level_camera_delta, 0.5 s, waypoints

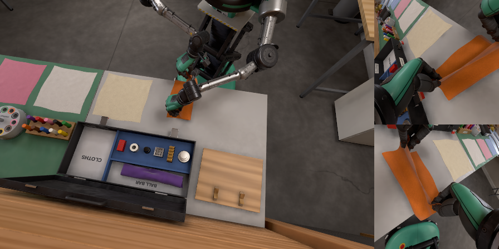R 15 827 575, 20 98 7, -92 21 -32, 0, tips 15 44 124, 21 53 126, 3 50 125, -12 47 121, -28 49 109. L -26 819 384, 21 98 -7, 94 -22 -26, 0, tips 13 -43 124, 22 -50 126, 4 -50 127, -13 -47 122, -28 -49 109. Base. Camera 1687, 1 94 35, 100 -1 0

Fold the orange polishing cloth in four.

R480525503502500493500t503526487i498482492m501493497r500501500l500501500 L478531503497500492500t505472486i497518492m501511494r500499500l500499500 B500500500
